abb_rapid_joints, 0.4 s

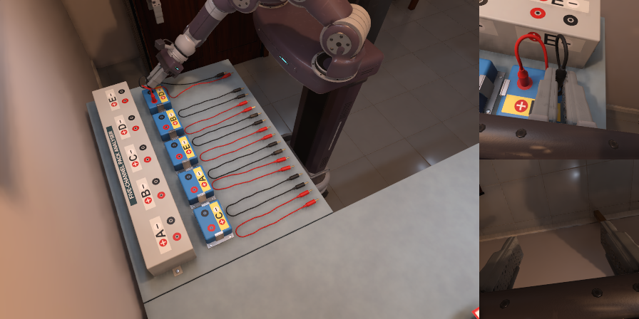R joints 43 49 4 90 0 37 -43, 398 -504 126, 0 0 -100, 0 100 0, 94. L joints -52 51 49 44 -93 42 -48, 528 -173 88, 82 3 -58, 3 -100 -2, 11. Torso joints 792. Base. Camera 613 705 870, -24 -49 -84, -90 44 0
T_ROB_R: MoveAbsJ [42.9,49.4,3.7,89.7,-0.1,37.1,-42.8], vmax, fine, tool0;
T_ROB_R: g_MoveTo 94.0;
T_ROB_L: MoveAbsJ [-52.3,50.9,48.8,43.5,-93.2,41.9,-47.8], vmax, fine, tool0;
T_ROB_L: g_MoveTo 11.1;
Set_torso [791.6];
Set_base [0.0,0.0,0.0];

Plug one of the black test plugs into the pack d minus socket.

T_ROB_R: MoveAbsJ [42.9,49.4,3.7,89.6,0.0,37.2,-42.9], vmax, fine, tool0;
T_ROB_L: MoveAbsJ [-52.1,52.0,47.9,42.8,-93.0,41.6,-48.4], vmax, fine, tool0;
T_ROB_L: g_MoveTo 0.1;
Set_base [0.1,-0.1,0.0];
